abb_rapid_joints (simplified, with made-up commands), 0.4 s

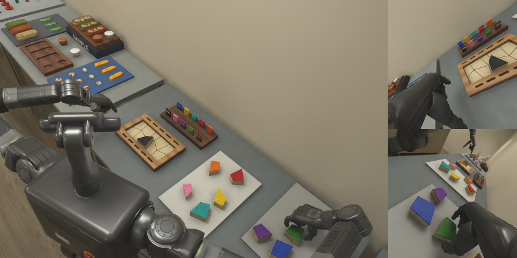R joints 87 91 -83 73 127 -93 -94, 338 -557 53, 0 0 -100, 22 98 0, 37, tips 15 11 124, 15 82 125, 6 43 74, -10 40 66, -21 39 59. L joints -19 99 32 133 78 -62 43, 392 302 114, 0 0 -100, -98 17 0, 72, tips 15 12 123, 15 -106 124, 6 -43 74, -10 -40 66, -21 -39 60. Torso joints 252. Base. Camera -225 -393 986, 63 28 -73, 47 -88 6
T_ROB_R: MoveAbsJ [87.3,90.6,-83.0,73.2,126.7,-92.8,-93.8], v10, fine, tool0;
T_ROB_R: g_MoveTo 36.9;
T_ROB_R: Set_thumb [14.8,10.8,124.3];
T_ROB_R: Set_index [15.1,82.1,125.4];
T_ROB_R: Set_middle [6.1,43.4,73.7];
T_ROB_R: Set_ring [-10.1,40.5,65.8];
T_ROB_R: Set_little [-21.1,38.7,59.3];
T_ROB_L: MoveAbsJ [-18.8,99.4,32.5,132.8,78.2,-62.0,43.3], v10, fine, tool0;
T_ROB_L: g_MoveTo 71.7;
T_ROB_L: Set_thumb [15.1,12.3,123.0];
T_ROB_L: Set_index [15.4,-105.6,123.8];
T_ROB_L: Set_middle [6.0,-43.2,74.2];
T_ROB_L: Set_ring [-9.8,-40.0,66.2];
T_ROB_L: Set_little [-21.5,-39.2,59.7];
Set_torso [252.1];
Set_base [0.0,0.0,0.0];

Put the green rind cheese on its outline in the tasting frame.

T_ROB_R: MoveAbsJ [86.4,90.6,-83.7,73.1,127.1,-91.7,-94.8], v30, fine, tool0;
T_ROB_R: g_MoveTo 38.3;
T_ROB_R: Set_thumb [14.8,9.8,124.3];
T_ROB_R: Set_index [15.1,83.1,125.4];
T_ROB_R: Set_middle [6.1,43.4,75.0];
T_ROB_R: Set_ring [-10.1,40.7,66.0];
T_ROB_R: Set_little [-21.0,38.7,60.1];
T_ROB_L: g_MoveTo 71.5;
T_ROB_L: Set_thumb [15.0,12.0,123.1];
T_ROB_L: Set_index [15.5,-105.7,124.1];
T_ROB_L: Set_middle [5.9,-43.0,74.8];
T_ROB_L: Set_ring [-9.8,-40.3,66.1];
T_ROB_L: Set_little [-21.3,-39.2,59.7];
Set_base [-0.1,-0.1,0.0];
